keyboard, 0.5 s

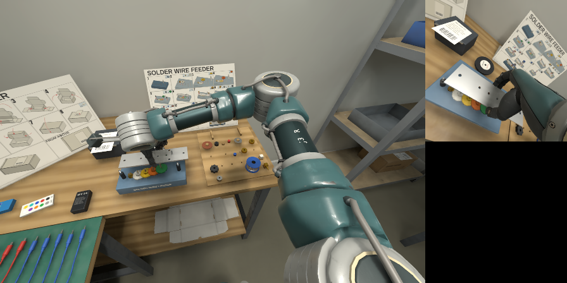R -201 431 374, 0 100 1, -18 -1 98, 52, tips 15 11 124, 23 79 125, 7 79 126, -10 43 56, -22 42 51. Base. Head -31 44. Camera 551, 0 70 72, 100 0 0

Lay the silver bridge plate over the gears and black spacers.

> a21 f9 s19 x15
